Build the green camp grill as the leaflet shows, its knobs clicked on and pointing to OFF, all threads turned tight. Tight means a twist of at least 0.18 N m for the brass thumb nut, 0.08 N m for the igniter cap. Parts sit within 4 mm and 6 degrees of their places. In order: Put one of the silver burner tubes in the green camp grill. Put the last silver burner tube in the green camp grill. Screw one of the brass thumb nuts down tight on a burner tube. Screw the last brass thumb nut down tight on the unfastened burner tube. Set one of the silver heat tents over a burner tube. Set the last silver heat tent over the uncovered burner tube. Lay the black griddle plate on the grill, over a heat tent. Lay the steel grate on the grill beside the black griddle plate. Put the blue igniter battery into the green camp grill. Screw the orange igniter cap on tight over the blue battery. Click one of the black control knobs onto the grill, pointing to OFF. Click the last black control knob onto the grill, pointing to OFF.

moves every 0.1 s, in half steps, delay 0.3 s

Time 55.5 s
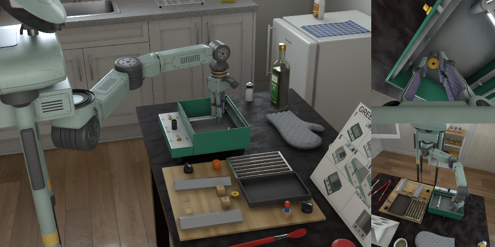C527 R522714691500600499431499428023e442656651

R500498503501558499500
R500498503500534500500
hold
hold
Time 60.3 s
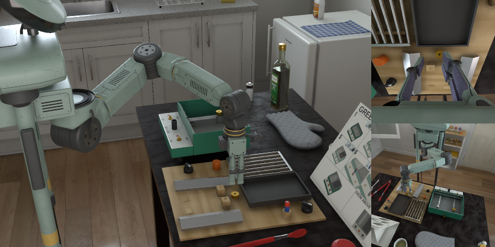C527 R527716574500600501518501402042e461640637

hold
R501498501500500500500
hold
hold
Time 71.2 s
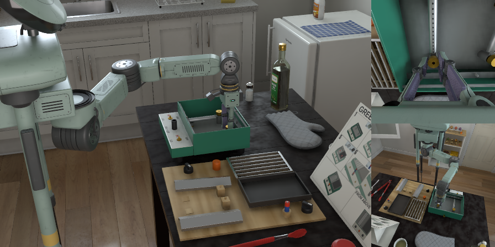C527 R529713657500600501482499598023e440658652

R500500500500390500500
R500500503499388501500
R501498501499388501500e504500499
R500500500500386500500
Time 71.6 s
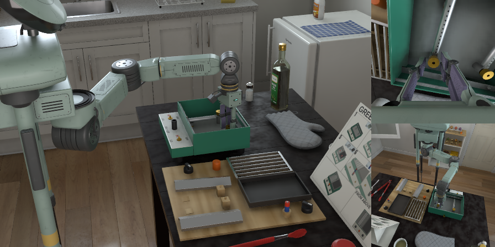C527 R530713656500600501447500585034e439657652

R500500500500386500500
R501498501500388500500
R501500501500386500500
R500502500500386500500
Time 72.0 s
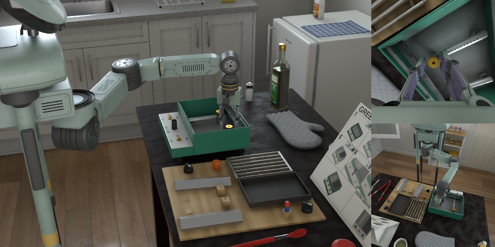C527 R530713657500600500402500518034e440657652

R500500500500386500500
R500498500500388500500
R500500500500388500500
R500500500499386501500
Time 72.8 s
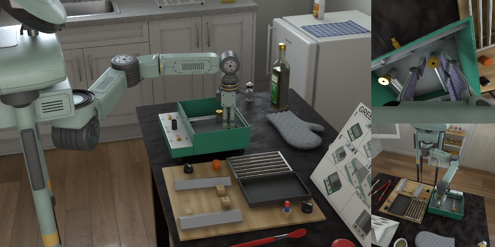C527 R530713657500600500491500400034e440653651

R500500500500388500500
R499500501500386500500
R500506503499386501500
R500506503500386503500
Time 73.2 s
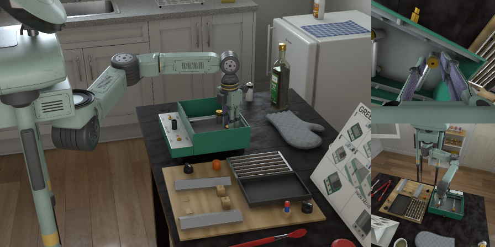C527 R530713657500600500567500426034e439652651

R500506503500384503500
R501500499500388500500
R499498499500390500500e499492499
R500498500500386500500
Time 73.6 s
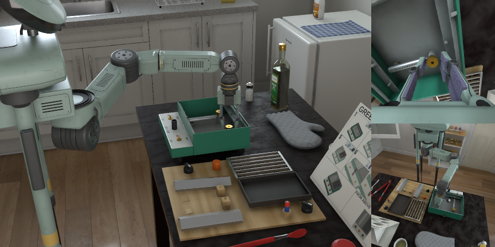C527 R530713657500600500600500501034e439649650

R501502501500386500500
R501502501500396500466
R500500500500440500500
R500498500500492500500
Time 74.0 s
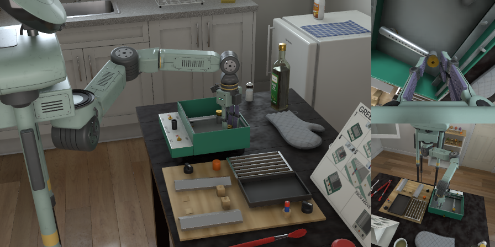C527 R529712657500600500567500574033e439646650

R501500499500550500500
R501500501500592500500
R501500501499610499500
R501500501499616499500
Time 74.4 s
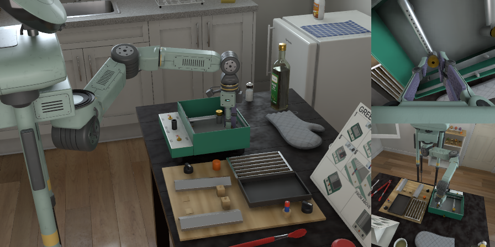C527 R530713657500600501528500596024e440644649

R501500501501616499500
R503500503501618499500
R503500503500616497500
R503500503500616497500
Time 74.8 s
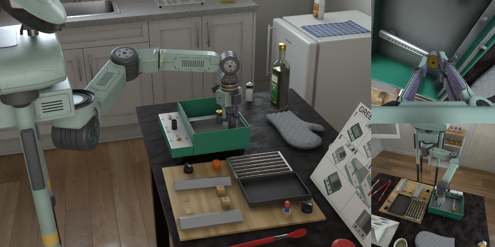C527 R529713657500600500584500554023e439647650

R503500503500616497500
R504500502500618497500
R504500502500616497500
R504500502500616497500
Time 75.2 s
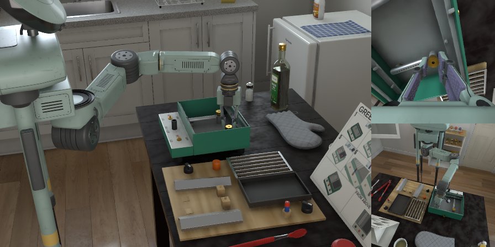C527 R529713657499600500596500473023e439650650

R504500502500616497500
R504500502499618499500
R504500502499614499500
R506500500497616497500
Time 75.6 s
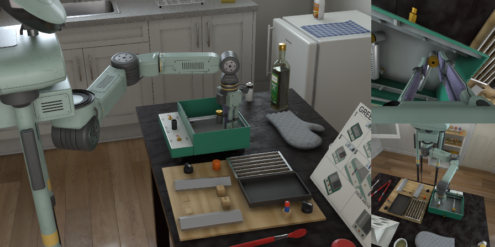C527 R529713657499600500545501411023e439652651

R504500499497618497500
R504500499499616499500
R503500500499614499500
R503500500499618499500
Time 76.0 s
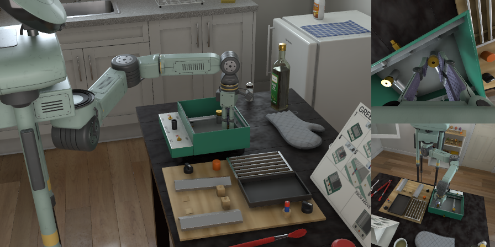C527 R529713657499600500463500407023e440654651

R503500500499616499500
R501500499499614499500
R501500499499616499500
R501500499499616499500
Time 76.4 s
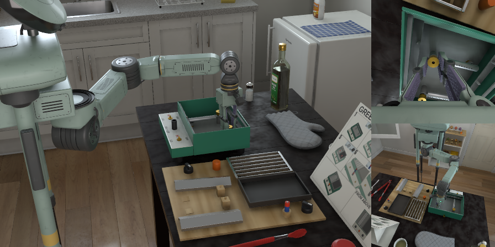C527 R529713657499600500406499466023e440656651

R501500499499614499500
R501500499499612499500
R500500500500612497500
R500500500499608499500
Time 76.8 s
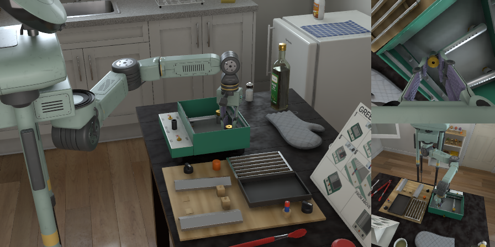C527 R530713657499600500412499548023e440657651

R500500500499564499500
R500500500500524500500
hold
hold
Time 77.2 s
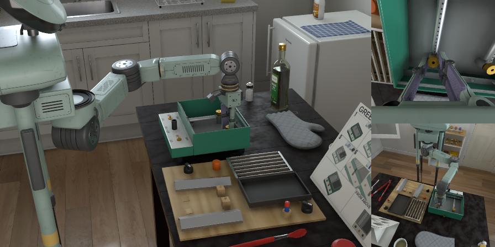C527 R530713657500600501475499597023e440658652

R501500501500494500511
R501500501500482500500
R500500500500446500500
R499500499500408500500
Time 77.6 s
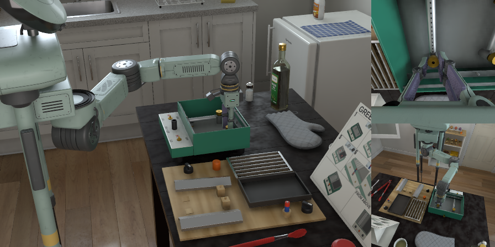C527 R530713657500600501485499599023e440658652

R500500500500390500500
R500500500500388500500
R500500500500388500500e503502500
R500500500500386500500
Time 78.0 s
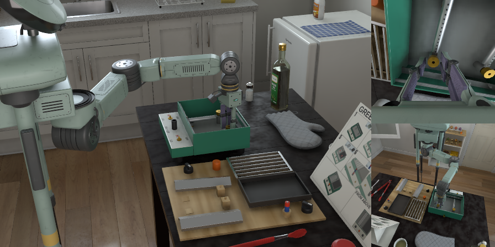C527 R530713657500600500449499586034e440658652

R500500500500388500500
R500500500500386500500
R500500500499388499500
R500500500499386499500
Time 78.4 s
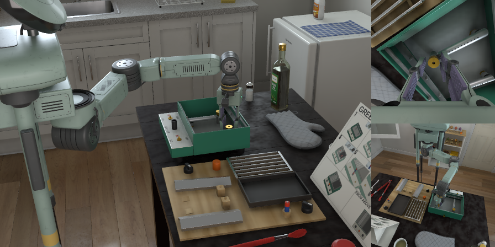C527 R530713657500600500402500521034e440657652

R499500501499384501500
R499500501499386501500
R500500500500386500500
R500500500500388500500
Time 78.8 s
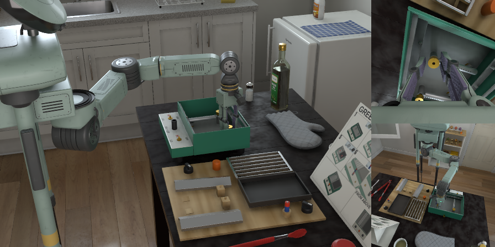C527 R530713657500600500419500441034e439656652

R500500500500386500500
R500500500500384500500
R500500500499386501500
R500500500499386501500
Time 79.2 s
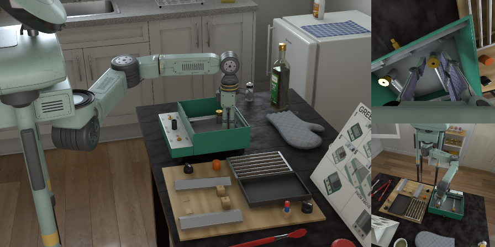C527 R530713657500600500489500401034e439654651

R500500500500386500500e500496500
R500498500500388500500
R504500504501386499500
R504502504500386500500
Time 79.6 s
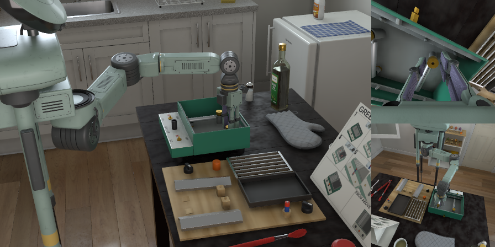C527 R530713657500600500567500426034e439652651

R501502501500386500500
R500500500500386500500
R500498500500388500500
R500500500499386501500
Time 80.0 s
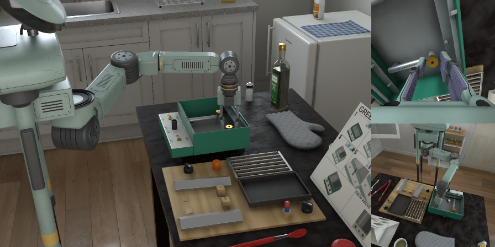C527 R530713657500600500600500499034e439650651

R501500501499388501500
R501500501500396500466
R500500500500440500500
R500500500500492500500
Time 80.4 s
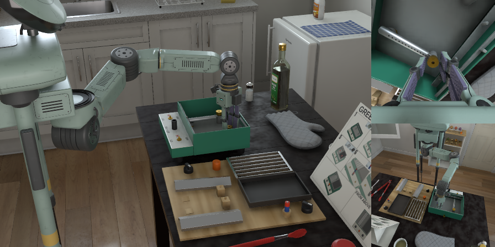C527 R530713657500600500567500574033e439646650

R500502500500550500500
R501500501501592499500
R501500501501612499500
R501500501501614499500
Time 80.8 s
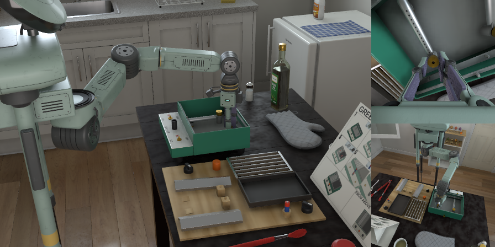C527 R530713657500600500528500596024e440644649

R501502501500614500500
R503502503500616500500
R503500503500616497500
R504500502500616497500
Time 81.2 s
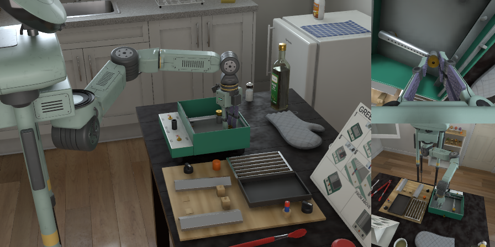C527 R529713657500600500585500553023e439647650

R504502502500614497500
R504502502500614497500
R503502500500616497500
R503502500500616497500
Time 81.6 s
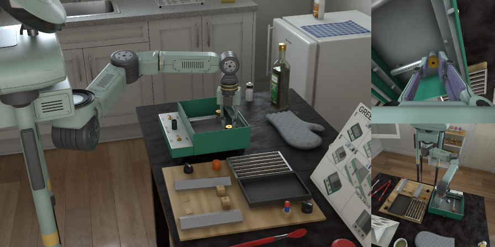C527 R529713657500600500596500472023e439650651

R503502500500616497500
R503502500499616499500
R504502499499616499500
R504502499499616499500
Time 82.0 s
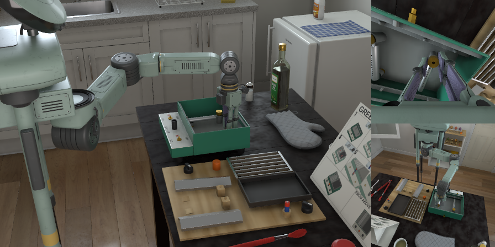C527 R529713657500600500544500410023e439652651

R501502499499614499500
R501502499499616499500
R501502499499616499500
R501502499499614499500
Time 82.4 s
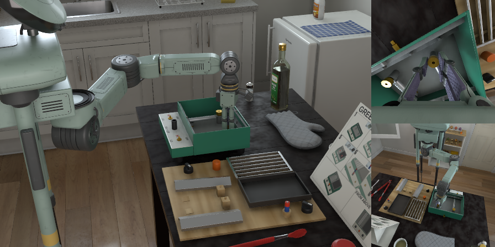C527 R529713657499600500463500407023e440654651

R501502499500614500500
R501502499500614500500
R501502499500612500500
R500502500500612500500
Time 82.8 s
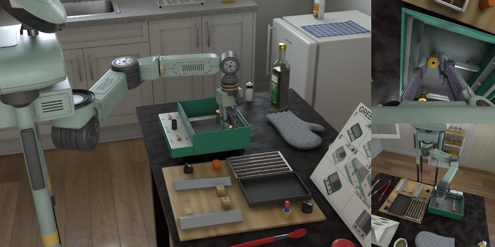C527 R530713657500600500406500466023e440656651

R500502500499614499500
R500502500499614499500
R500502500500612500500
R501502501501604499500
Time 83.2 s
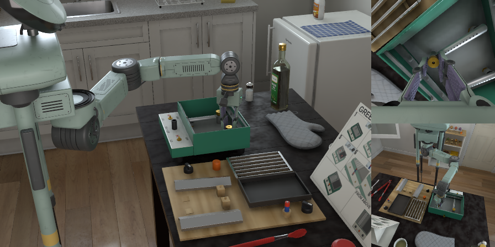C527 R530713657499600500412499547023e440657651

R501502501500568497500
R501502501500526500500
hold
hold
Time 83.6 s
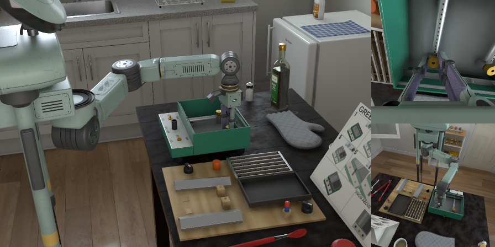C527 R529713657499600500474500597023e440658652

R501502501500494500511
R501502501500480500500
R501502501500444500500
R500500500500408500500e500500500
